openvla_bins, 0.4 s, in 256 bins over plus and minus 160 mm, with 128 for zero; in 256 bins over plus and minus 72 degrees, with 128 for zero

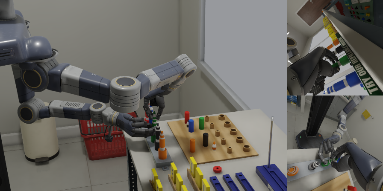R 42 76 1744, 4 91 40, -89 -15 44, 7, tips 15 36 124, 24 58 125, 6 59 125, -10 40 65, -21 39 58. L 37 124 1767, 100 -2 8, -8 -40 91, 12, tips 15 -33 125, 24 -60 125, 6 -61 125, -10 -43 56, -22 -42 51. Base. Camera 905, -4 -91 -41

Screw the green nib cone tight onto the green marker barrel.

127 129 127 131 188 155 0 128 132 126 128 125 128 128 125 127 128 128 126 128 128 126 128 128 128 128 128 128 1 127 127 127 128 129 128 128 128 128 128 128 128 128 128 128 128 128 128
